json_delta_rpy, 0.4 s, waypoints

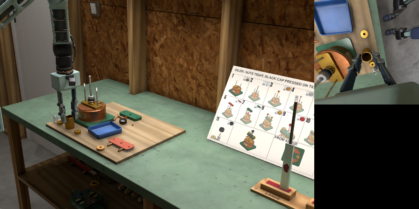R 443 103 65, 0 1 -100, -100 0 0, 37. Base. Camera -305 -1131 650, 66 66 -36, 70 -71 0

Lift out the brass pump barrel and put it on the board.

{"arm": {"position": {"x": 0.1, "y": 0.1, "z": -0.6}, "rotation": {"roll": -0.1, "pitch": 0.1, "yaw": 0.5}, "grip": 0.35}, "base": {"forward": 0.0, "left": -0.2, "turn_left": 0.0}}
